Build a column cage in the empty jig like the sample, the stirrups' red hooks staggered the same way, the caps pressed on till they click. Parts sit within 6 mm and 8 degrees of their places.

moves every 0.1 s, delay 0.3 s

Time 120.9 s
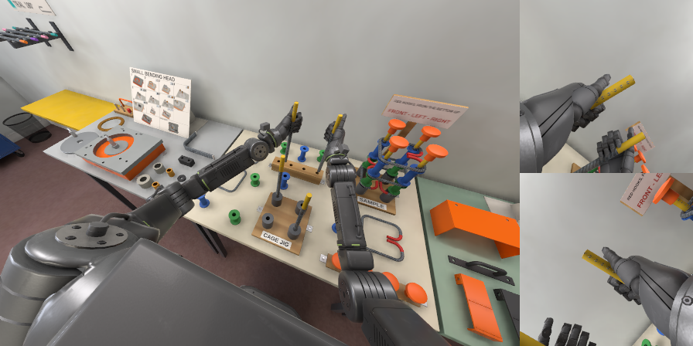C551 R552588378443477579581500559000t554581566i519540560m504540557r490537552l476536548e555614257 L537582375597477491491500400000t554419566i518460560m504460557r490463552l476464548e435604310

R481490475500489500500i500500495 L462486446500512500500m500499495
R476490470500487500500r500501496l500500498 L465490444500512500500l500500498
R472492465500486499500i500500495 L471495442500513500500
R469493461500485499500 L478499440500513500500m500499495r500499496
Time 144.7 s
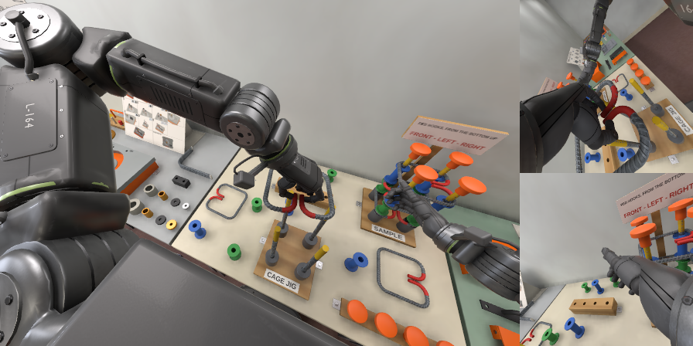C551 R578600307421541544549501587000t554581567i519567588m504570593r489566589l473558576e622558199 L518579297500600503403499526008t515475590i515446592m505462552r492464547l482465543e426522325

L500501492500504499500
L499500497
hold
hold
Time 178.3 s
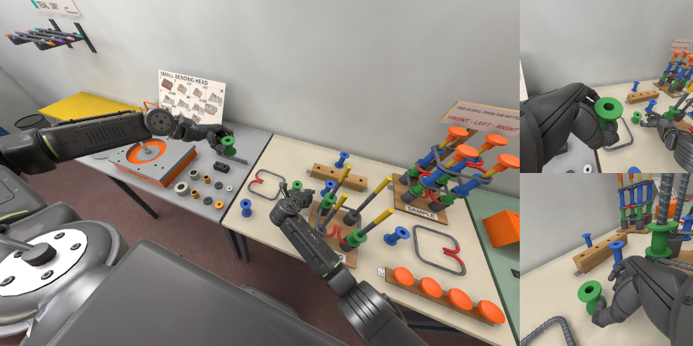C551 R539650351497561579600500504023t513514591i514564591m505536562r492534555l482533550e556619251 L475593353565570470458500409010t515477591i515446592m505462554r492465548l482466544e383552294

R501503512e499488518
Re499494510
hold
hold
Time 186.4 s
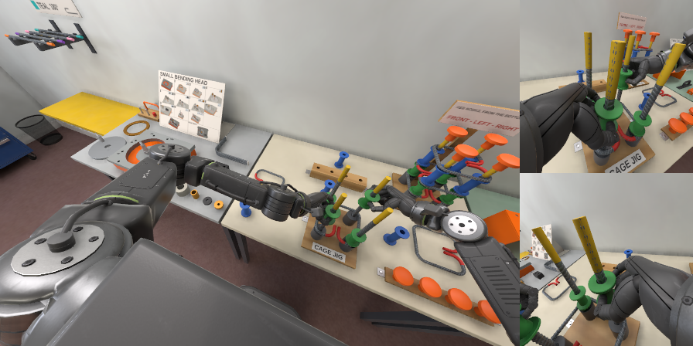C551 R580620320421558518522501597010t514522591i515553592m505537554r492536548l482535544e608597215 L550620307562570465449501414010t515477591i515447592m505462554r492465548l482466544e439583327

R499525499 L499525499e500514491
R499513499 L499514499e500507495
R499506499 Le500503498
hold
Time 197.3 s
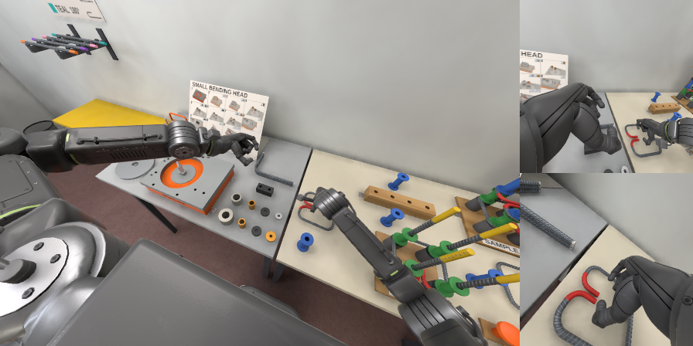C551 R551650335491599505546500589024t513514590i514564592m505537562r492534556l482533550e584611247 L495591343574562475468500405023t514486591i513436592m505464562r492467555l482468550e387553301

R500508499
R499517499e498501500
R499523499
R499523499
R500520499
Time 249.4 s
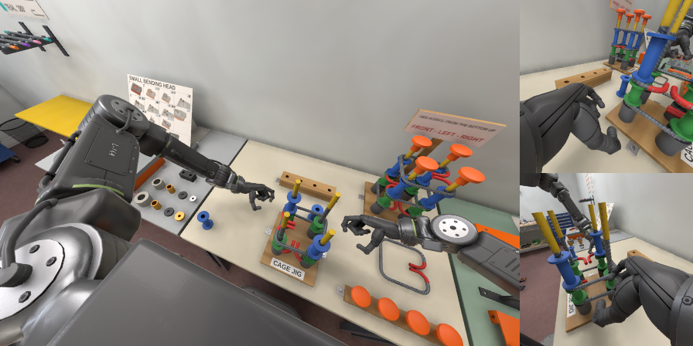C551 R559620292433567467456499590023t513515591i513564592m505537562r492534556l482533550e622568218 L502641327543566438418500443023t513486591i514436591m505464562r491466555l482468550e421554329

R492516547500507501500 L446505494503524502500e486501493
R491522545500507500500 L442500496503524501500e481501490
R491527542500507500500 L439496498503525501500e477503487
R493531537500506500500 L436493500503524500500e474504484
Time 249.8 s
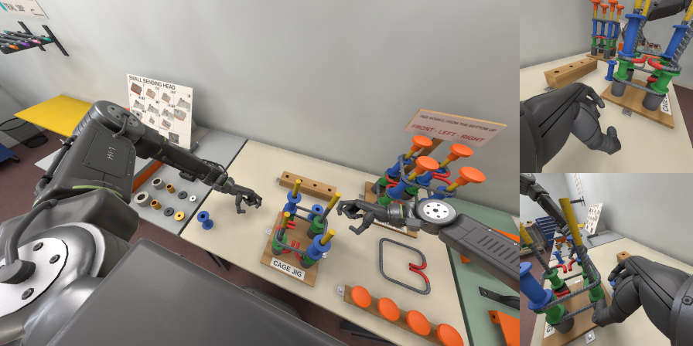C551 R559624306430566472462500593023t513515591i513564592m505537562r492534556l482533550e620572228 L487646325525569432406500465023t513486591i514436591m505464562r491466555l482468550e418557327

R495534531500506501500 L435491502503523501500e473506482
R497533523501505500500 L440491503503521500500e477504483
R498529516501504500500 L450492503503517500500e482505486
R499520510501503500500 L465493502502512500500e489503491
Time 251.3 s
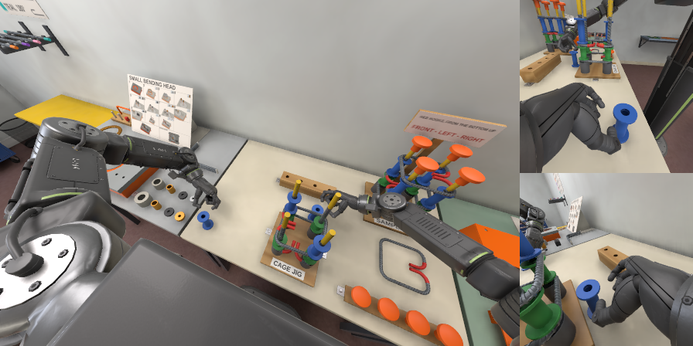C551 R556643327427565480473500596023t513515591i513564592m505537562r492534556l482533550e608586246 L449643326492573432401500512023t513486591i514436591m505464562r491466555l482468550e403559317

hold
hold
R497510498 L500509495
R493519497 L499519491e502515499
R488523495499500500500 L499523486e500518497
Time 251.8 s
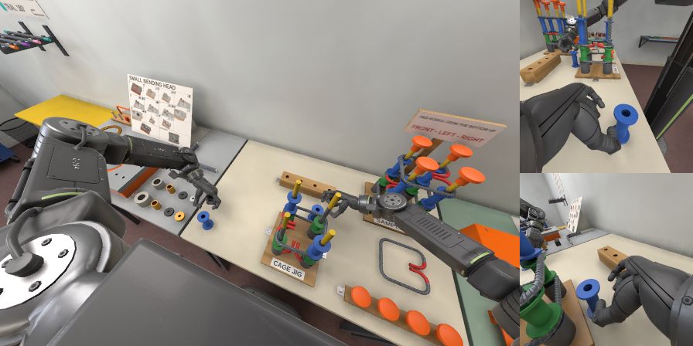C551 R557642327427565480473499596023t513515591i513564592m505537562r492534556l482533550e608586246 L449643326492573432401500512023t513486591i514436591m505464562r491466555l482468550e403559317

R485519495 L498520483e496517494
R482513494 L498513480
R482508494 L498508480
R487504495 L499504485
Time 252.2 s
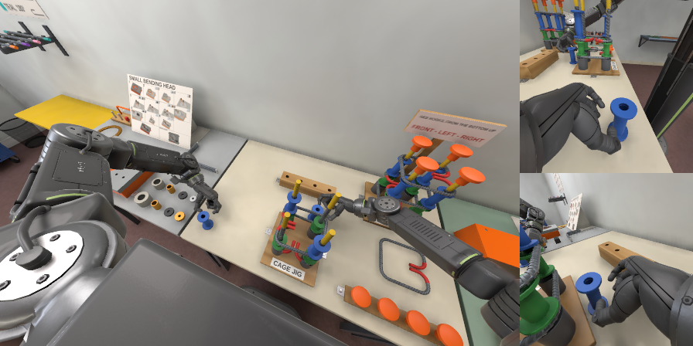C551 R554648326426565479473500596023t513515591i513564592m505537562r492534556l482533550e606589247 L449648323492573432401500512023t513486591i514436591m505464562r491466555l482468550e403562317

hold
R498500498
hold
L500499499
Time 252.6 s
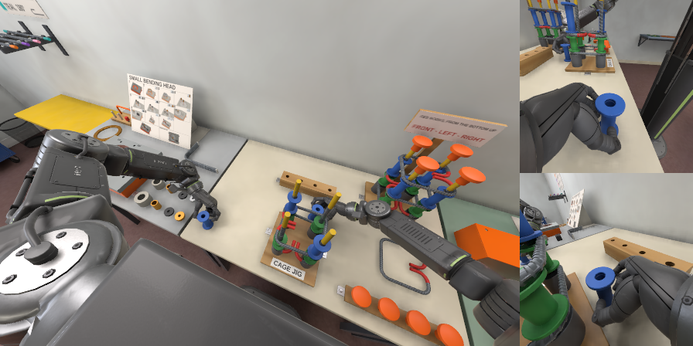C551 R549651325427565479473500596023t513515591i513564592m505537562r492534556l482533550e605591247 L449651318492573432401500512023t513486591i514436591m505464562r491466555l482468550e401564315

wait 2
Rt500503500i500497500 Lt500497500i500503500
Rt501508500i501491500 Lt501492500i501508500
Rt501511500i501488500 Lt501489500i501512500
Rt501510500i501490500 Lt501491500i501511500
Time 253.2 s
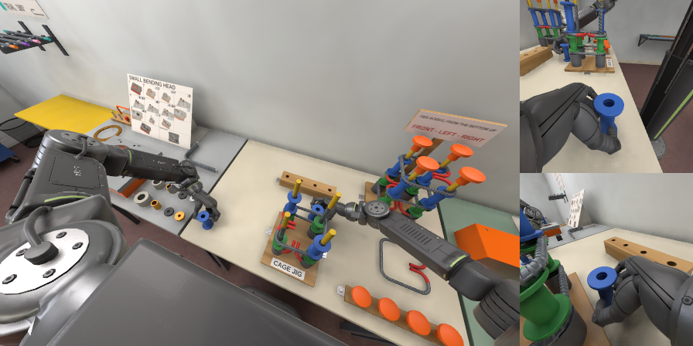C551 R549651324427565479473500596023t513515591i513564592m505537562r492534556l482533550e605591247 L448651317492573432401500512023t513486591i514436591m505464562r491466555l482468550e401564314

Lt501493500i501505500
Rt499496499i500498498 Lt499503499i500501499
Rt500498498i501495497m500500498r500500498l500500498 Lt499502498i501503498m500500498r500500498l500499499
Rm500500497l501500498 Lm500500497l501500498
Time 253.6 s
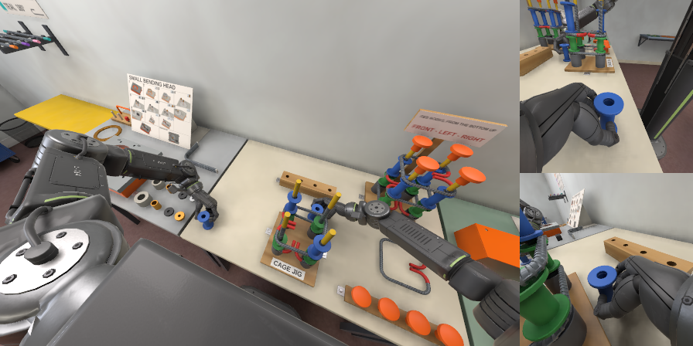C551 R549651324427565479473500596010t514523591i514555593m505537562r492534556l482533550e605591247 L448651317492573432401500512010t514477591i514446592m505464562r491466555l482468550e401564314

Rt501504499i501495499r500500497 Lt501497498i501505498r500500497
Rm500500497l501500498 Lt501496499i500504499m500500497l501500498
R500497499t500504499r500500498l500500498 L500497498m500500497r500500498l500500498
R501485499i501495498m500500497r500500498l500500498 L500486498r500500498
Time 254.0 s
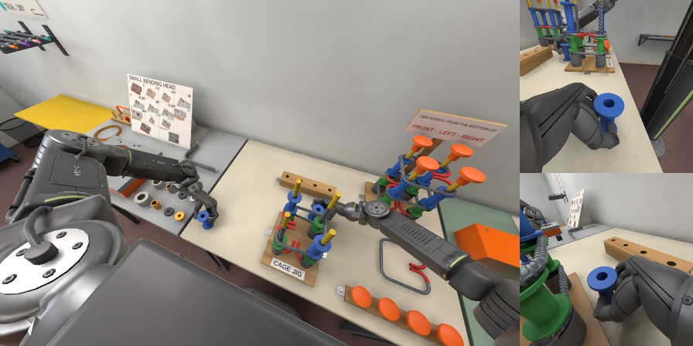C551 R549651324427565479473500596012t514520590i515552591m506537560r492534554l482533549e605591247 L448651317492573432401500512012t514480590i515447591m505464560r491466554l482467549e401564314

R501471499r500500498l500500498 L501473499i501505499m500500497r500500498l500500498
R501461502500501500500e514475501 L508461500500499500500i501505498r500500498
R501457505500502500500i501494497m500500498r500500498l500501498 L517454500500497500500m500500498r500499498l501499498
R501458509500503500500 L528451501500495500500
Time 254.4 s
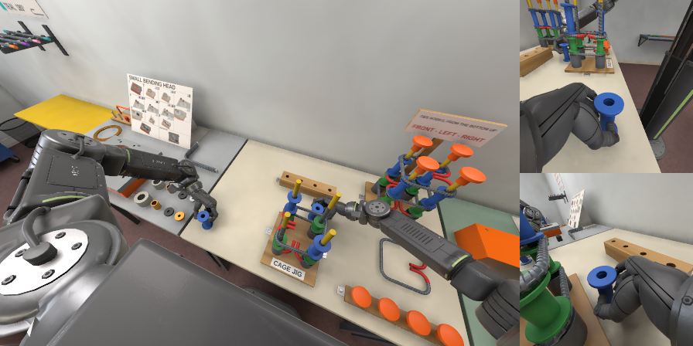C551 R549649324427565479473501596010t515523591i515553592m506537557r492534551l482533546e605590247 L448649317492573432401500512010t515478591i515447592m505464557r492466551l482467546e400564314

R502460510500503500500 L536450503500494500500
R503458511501504500500 L542449505500493499500
R503455509501504500500r500501499l500501499 L543449505499492499500t499498499m500499499r500499499l499499499
R503453507500504500500e510470502 L544449506499492499500
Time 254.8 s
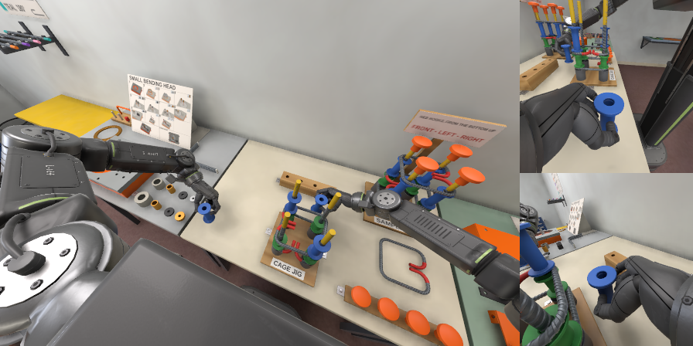C551 R549635327426565481475501597010t515523591i515553592m506537555r492534549l482534544e610582247 L454635318494574432400500508010t515478591i515447592m505464555r492466549l483466544e395558310

R503454504500504500500e510470500 L543450506499492500500
R503453501500504501500e510470497 L543450507500492500500
R504451499500505501500e510470494 L543450507500492500500
R504449496500505500500e510468492 L544450506500492499500
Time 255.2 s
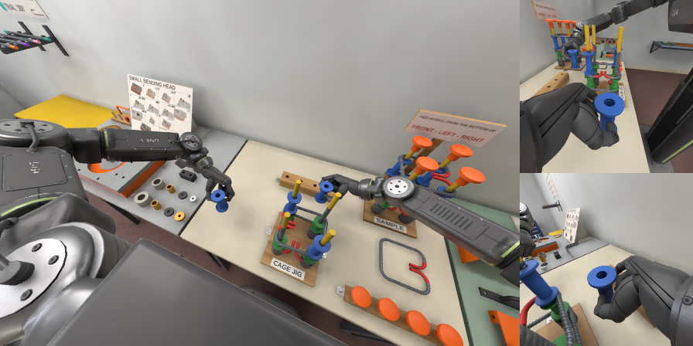C551 R550621330426565485480500598010t515523591i515553592m506537554r492535549l482535544e613574247 L469618320500573432400500500010t515478591i515447592m505463554r492465548l482465544e394554310

R504449494500505500500e509468491 L544450506500492499500
R502450492500504500500e508467490 L545451505500491499500
R502450491501504500500 L545452504500490500500
R500447488501505500500 L545454502500490500500
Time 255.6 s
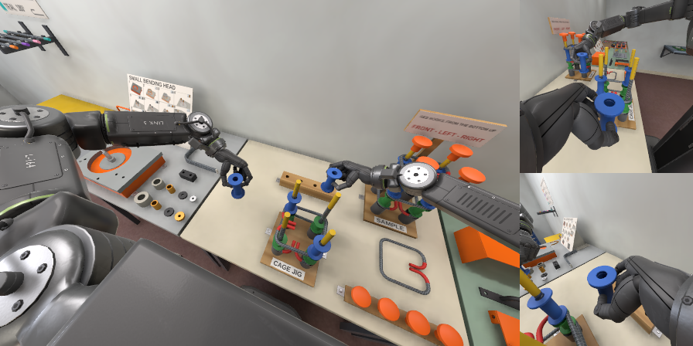C551 R551605330425565489486500599010t515523591i515553592m506537554r492535548l482535544e617563245 L483601323506573432400500491010t514478591i515447592m505463554r492465548l481465543e397550313

R499445486500505500500 L544456500500490499500
R498449486500505500500 L538463498500491499500
R498458487 L529472496500492499500
R498473491500502501500 L517483497
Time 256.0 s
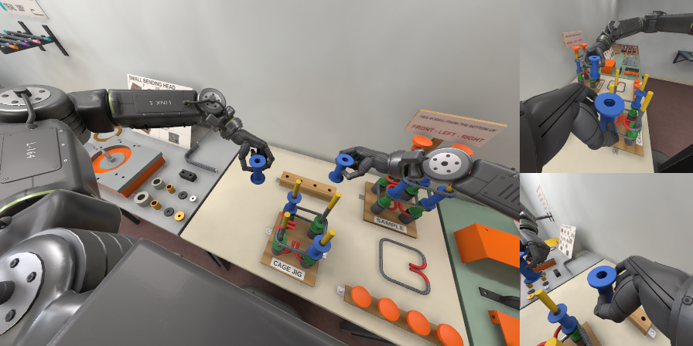C551 R552588328425565494491500600010t515523591i515553592m506537554r492535548l482535544e619552241 L499586324513573433402499480010t514478591i515447592m505463554r492465548l481465543e403544317

L508492498
hold
hold
hold
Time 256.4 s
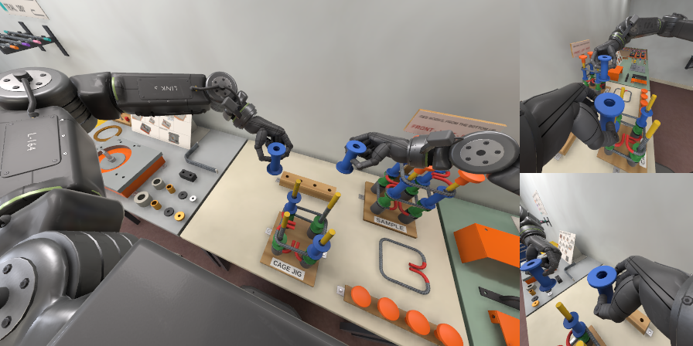C551 R551575324424565497495500600010t515523591i515553592m506537554r492535548l482535544e620543236 L508577324519573435404500473010t514478591i515447592m505463554r492465548l481465543e408539321

hold
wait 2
L499500498
hold
hold
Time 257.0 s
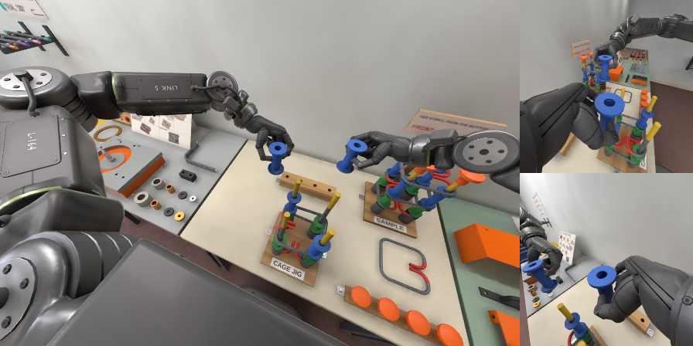C551 R551574324424565496495500600010t515523591i515553592m506537554r492535548l482535544e621543236 L509577324519573435404500472010t514478591i515447592m505463554r492465548l481465543e408538321

hold
L499499499 B499500500
B490500500
B475500499
B462499499
B458499499
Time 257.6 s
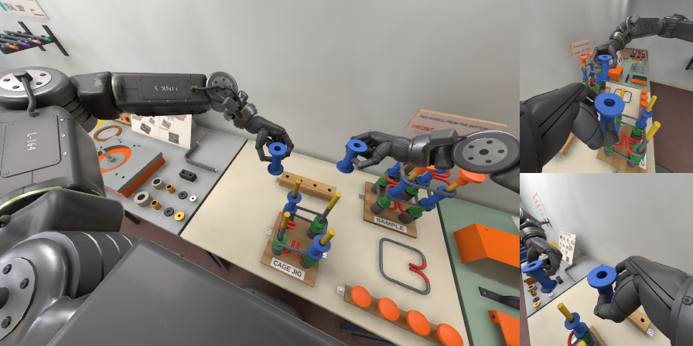C551 R551574324424565496495500600010t515523591i515553592m506537554r492535548l482535544e621543236 L508577324519573434404500472010t514478591i515447592m505463554r492465548l481465543e408538320

B466499499
Rt501501499r499501500 B482500499
hold
hold
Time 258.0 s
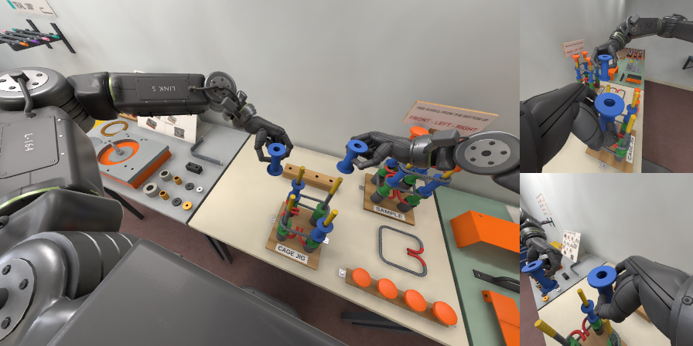C551 R551574324424565497495499600010t515523591i515553592m506537554r492535548l482535544e622543238 L508576323519573435404501472010t514478591i515447592m505463554r492465548l481465543e409538322

hold
hold
hold
hold
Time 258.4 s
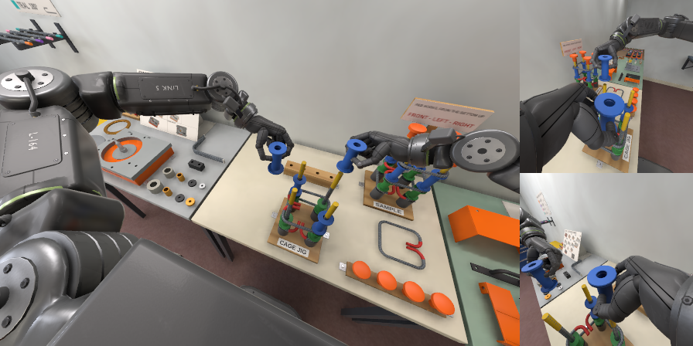C552 R551575324424565496495500600010t516522591i515553592m506537554r491535548l482535543e620543235 L508577324519573434404500472010t514478591i515447592m505463554r492465548l481465543e408538319

hold
hold
hold
hold
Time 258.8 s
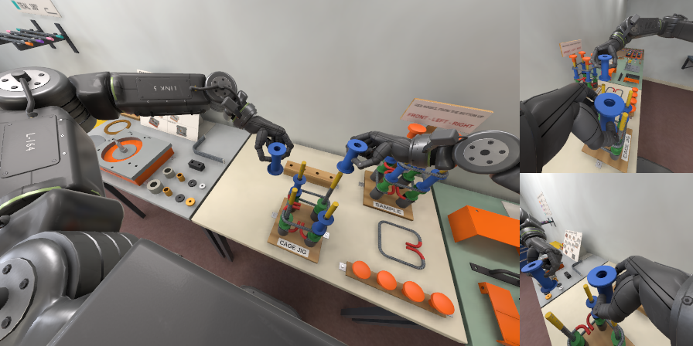C551 R551574324424565497495499600010t516522591i515553592m506537554r491535548l482535543e621543237 L508576324519573435404500472010t514478591i515447592m505463554r492465548l481465543e408538321

hold
R499495497 L496495495500497500500
R499492498 L494493494500493500500
R498490499500499500500 L498492490500491500500
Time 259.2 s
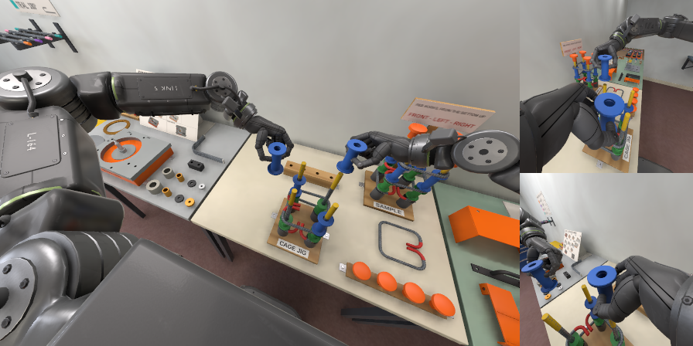C551 R551574324424565496495500600010t516522591i515553592m506537554r491535548l482535543e620543236 L508577324519573434404500472010t514478591i515447592m505463554r492465548l481465543e408538320

R498491499 L505493483500490500500
R498496499 L519495474500491500500
R499502499 L529497468500492500500
R500507498 L532500469500493501500
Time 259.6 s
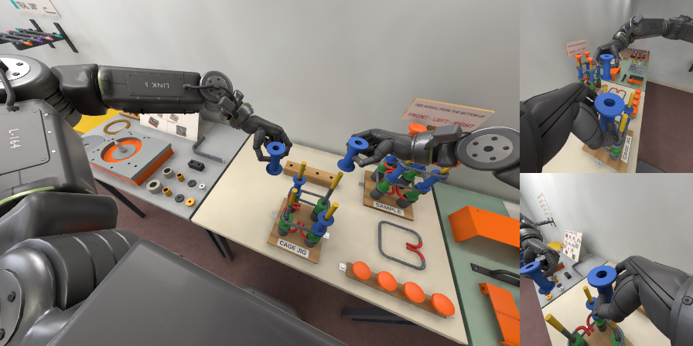C551 R551572324424565496495500600010t516522591i515553592m506537554r491535548l482535543e621543236 L508575322524573436406500466010t514478591i515447592m505463554r492465548l481465543e406534318

R501508498 L528502474501495501500
R500506498 L518502483
Rt499502500i501494497
hold
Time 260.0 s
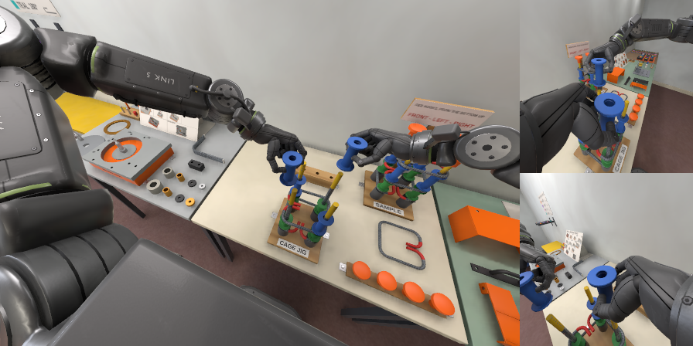C551 R550573324424565496494500600010t516522591i515553592m506537554r491535548l482535543e620543236 L517574313529573438410500457010t514478591i515447592m505463554r492465548l481465543e412519317

L499499499
hold
R500499499500499500500
hold
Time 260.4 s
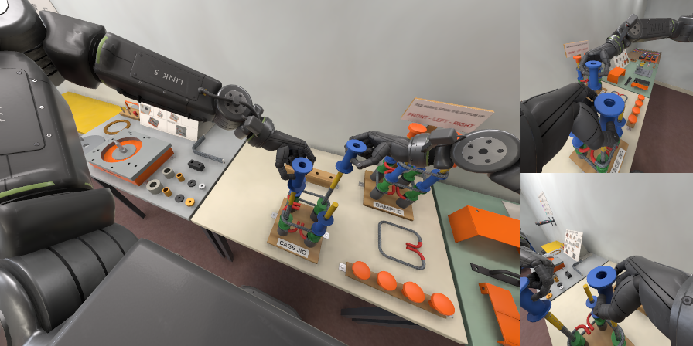C551 R550574324424565496494500600010t515522591i515553592m506537554r491535548l482535543e620544236 L520575310530574439410500456010t514478591i515447592m505463554r492465548l481465543e418514317

hold
hold
hold
hold
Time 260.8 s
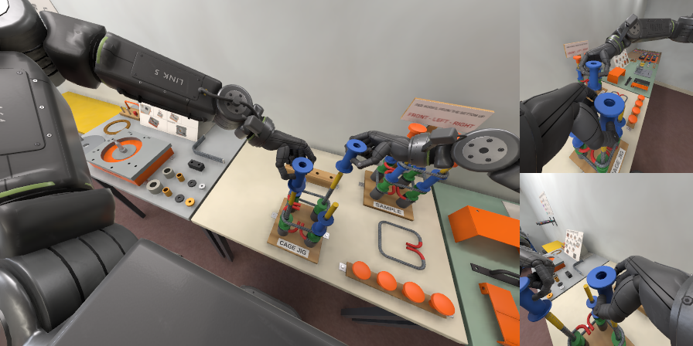C551 R550574324424565495494500600010t515522591i515553592m506537554r491535548l482535543e620544236 L520575310530574439410500456010t514478591i515447592m505463554r492465548l481465543e418514317

hold
R499500499
hold
R498500499
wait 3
R501507499 L499507500498500499500e502504504
R502515499499500499500 L499514501
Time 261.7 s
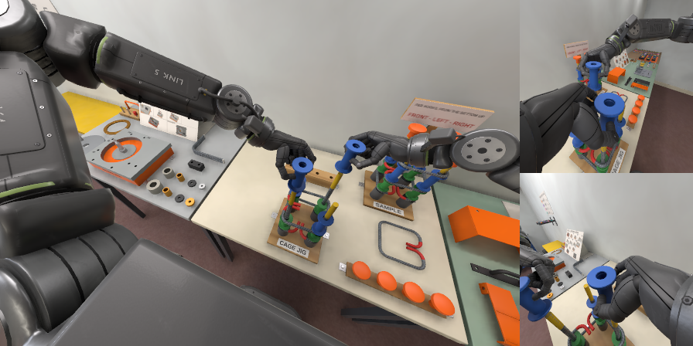C551 R550574324424565495493500600010t515522591i515553592m506537554r491535548l482535543e620544237 L520575310530574439410500456010t514478591i515447592m505463554r492465548l481465543e418514317

R502518499 L499517501497500499500
R501515500 L500515500
R499512499 L499512499e505504505
R499509498 L499509498
R499506498 L499506498
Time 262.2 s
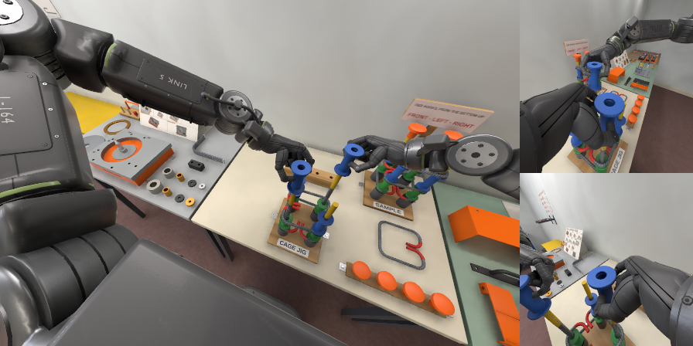C551 R551578324424565494493501600010t515522591i515553592m506537554r491535548l482535543e620545237 L520578310530572438410500456010t514478591i515447592m505463554r492465548l481465543e418516319

hold
hold
hold
hold
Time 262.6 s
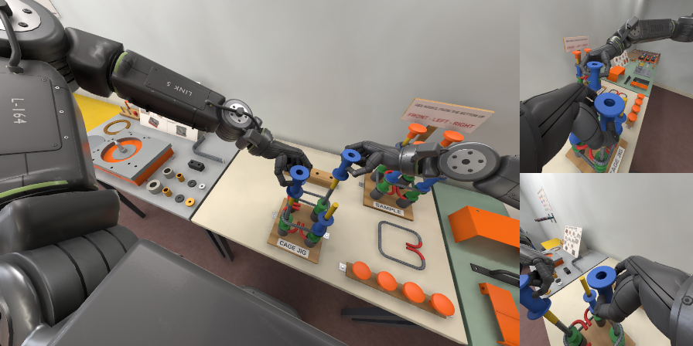C551 R551582324424565494493501600010t515522591i515553592m506537554r491535548l482535543e620547237 L520582310531571437410500456010t514478591i515447592m505463554r492465548l481465543e420518320

R499512499 L499512499
R499526499 L499526499
R499541499 L499541499
R500549499e498520506 L499548500501499500500
R500552499e497524506 L499552500
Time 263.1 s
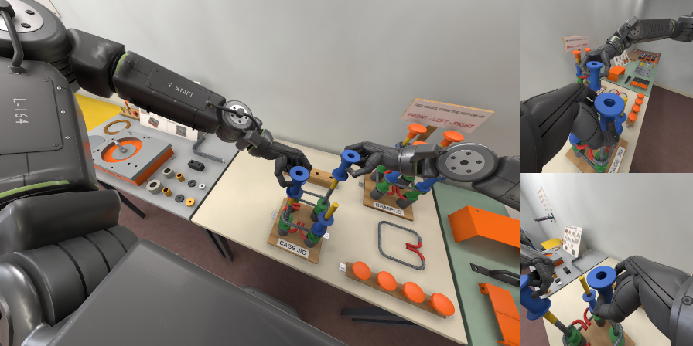C551 R551583324424565494493501600010t515522591i515553592m506537554r491535548l482535543e621547237 L520583310530572437410500456010t514478591i515447592m505463554r492465548l481465543e420518320

R500553498499501500500e496525507 L499553500
R499551498 L499551499
R499548498 L499548499
R499538499 L499538499501500501500
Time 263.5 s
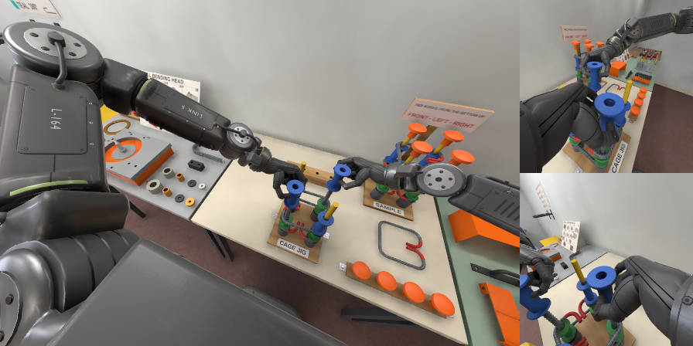C551 R551598324424565494493501600010t515522591i515553592m506537554r491535548l482535543e620554239 L520598310531572437410500456010t514478591i515447592m505463554r492465548l481465543e422528325

R500527499 L499528499
R500515499 L499515499
hold
hold
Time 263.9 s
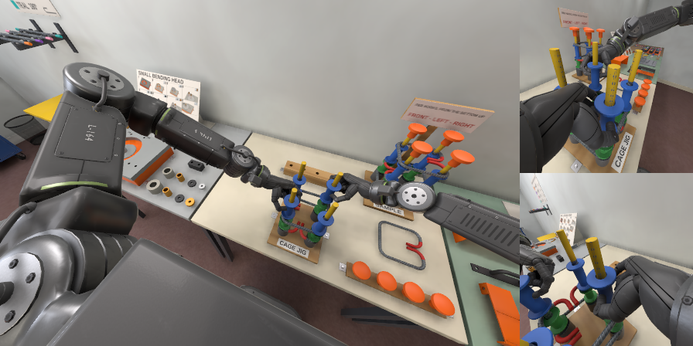C551 R550614324424565494494502600010t515522591i515553592m506537554r491535548l482535543e619563240 L520614310531572438410499455010t514478591i515447592m505463554r492465548l481465543e424542329

hold
hold
hold
Ri500496498 Lt500499499i500504499
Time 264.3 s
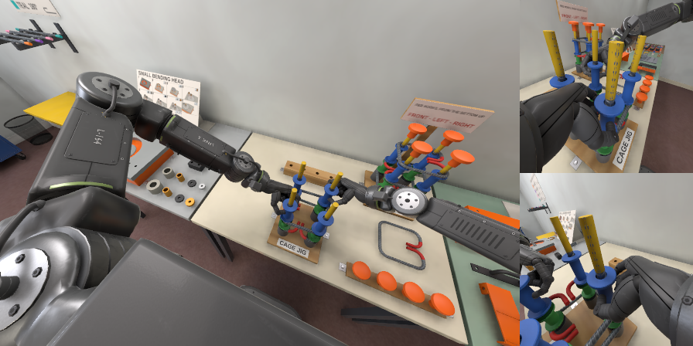C551 R551618324424565494494502600010t515522591i515553592m506537554r491535548l482535543e618566240 L519618311530573438410499456010t514478591i515447592m505463554r492465548l481465543e425544330

Rt500501499i500498499 Li500501500
Rt500499500i500501500 Lt500501500i500499500
Rt500498500i500501500 Lt500502500i500499500
Rt500497500i500502500 Lt500503500i500498499
Rt500497500i500502500 Lt500503500i500498500
Rt499495500i499507500m500500501r500500501l500500501 Lt499505500i499493500m500500501r500500501l500500501
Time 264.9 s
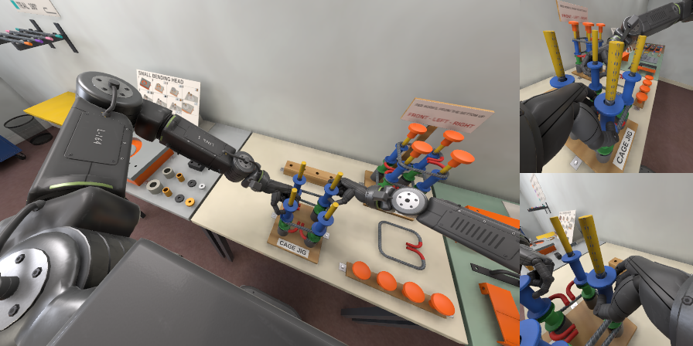C551 R551618324424565494494502600011t515522591i515554592m506537554r491535548l482535543e618566240 L519618311530573438410499455011t514478591i514446592m505463554r492465548l481465543e425544330

Rt499494499i499509499m500499504r500500503l500498502 Lt499506500i499491500m500501504r500500503l501502502
Rt499496499m500500505l500498504 Lt499504500m500501506l501502503
Rm500500505r500500503 Lm500501506r500500503l500501502
R501499499m500500504l500500503 L499499501m500500504r500500503l500500502
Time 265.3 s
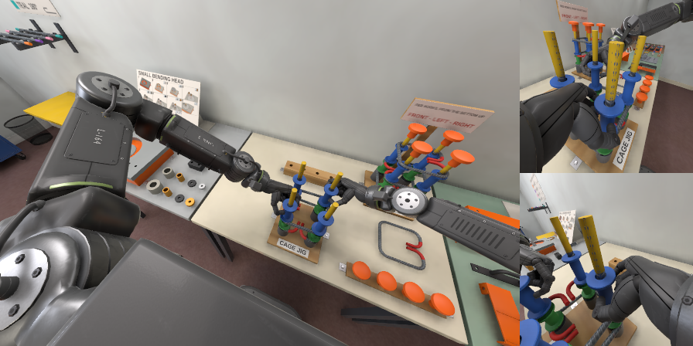C551 R551618324424565494494502600016t515518591i515557592m506537554r491535549l482535544e618566240 L519618311530573438410499455016t514482591i514443592m505463554r492465548l481465544e425544330

R509497500r500500502l500501502 L494497511m500500503r500500502
R520495501501499500500m500500502l501500501 L489493521r500500502
R529492502r500500502l501500501 L489489527l500500501
R533490501 L494484523500499500500l500500501
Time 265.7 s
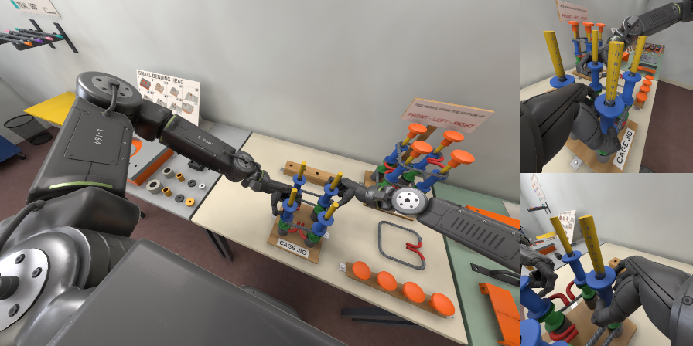C551 R551618324424565494494502600024t514514590i514564591m506537560r491535552l482533548e618566240 L519618311530573438410499456023t513486591i513435592m505464561r492465552l482467546e425544330

R530485498500503500500l500500501 L508479511502498501500r500501501l500500501
R526481492500507500500r500499501l500500501e508485482 L522472498503496502500l500500501
R523473485501511500500 L536465486505494503500l500500501
R524468478501513499500 L544460479506493503500r500501501l500500501
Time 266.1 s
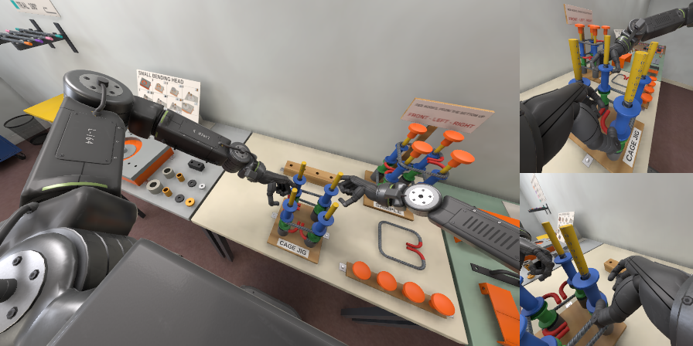C551 R559616325424565494493501600024t514514590i514564591m506537562r491535554l482533549e619567237 L517615318530572438411499455023t513486591i513435592m505464562r492465554l482467548e421543328

R525463473501514499500 L548458476508491504500l501500501
R526462469500513500500 L550459476508490505500e564438485
R526463467500513500500 L553461476509489506500t505500500e570439476
R526465464500512500500 L555465478510487507500e572443466
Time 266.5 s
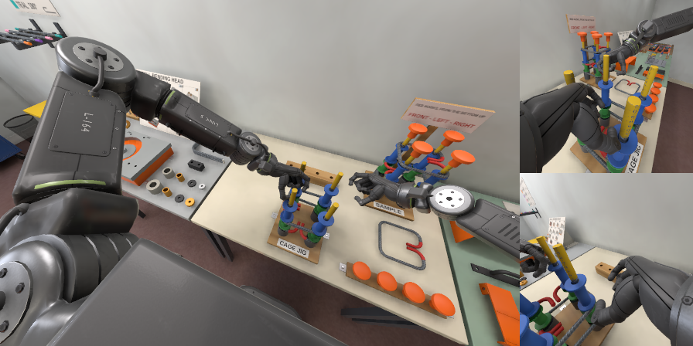C551 R567608321424565502504501600024t514514590i514564591m506537562r491534555l482533550e622561228 L526605316532576443413499450023t513486591i513435592m505464562r492466555l482467549e431529328

R523470463500512500500 L553471483511486508500e573449458
R519476464500511500500 L549479488511485509500e570458452
R512485468500510500500 L539487493509487508500e558470456
R505494474500508500500 L528492496507489506500e544481464
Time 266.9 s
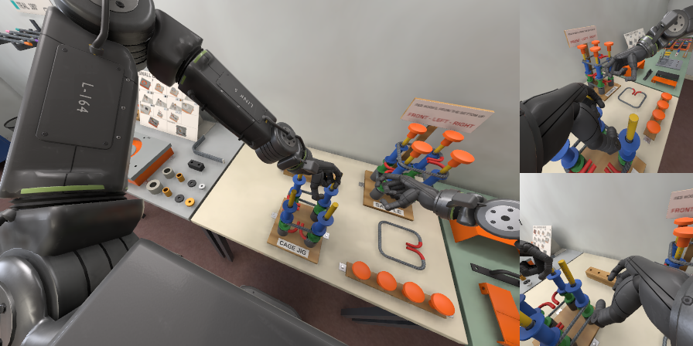C551 R576596311426566514519500598024t514514590i514564591m506537562r491534555l482533550e623553211 L544592310533583455420499440023t513486591i513435592m505464562r492466556l482467550e453509322

R500498483 L515496498e526491479
Le513496490
L500499500501499500500
R497500500500500499500
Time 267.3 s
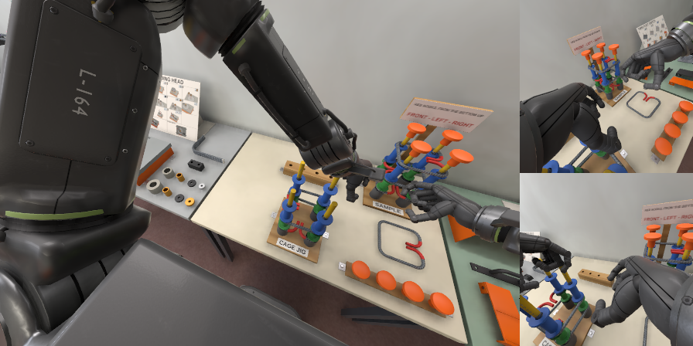C551 R582590301428566523531500595024t514514590i514564591m506537562r491534555l482533550e621552196 L558587308530590469430499429023t514486591i513435592m505464562r492466556l482467550e473496307

hold
hold
L499499499
hold
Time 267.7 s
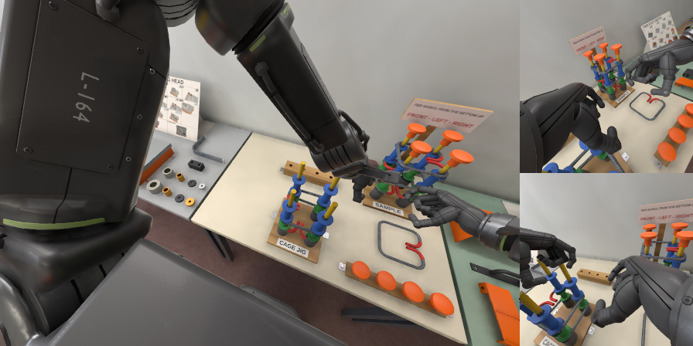C551 R582591299429566525533500594024t514514590i514564591m506537562r491534555l482533550e620552193 L560586307530591472432500427023t514486591i513435592m505464562r492466556l482467550e476495304

hold
hold
R498499500 L498500501
R498499500
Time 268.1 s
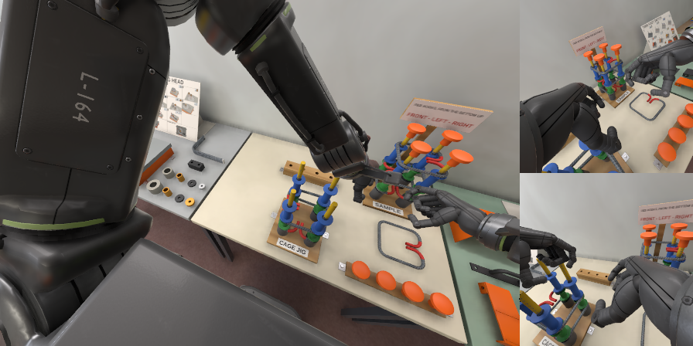C551 R582591299429566525533500594024t514514590i514564591m506537562r491534555l482533550e620552193 L560586307530591472432500427023t514486591i513435592m505464562r492466556l482467550e476495304

hold
L498499500
hold
L498499499
hold
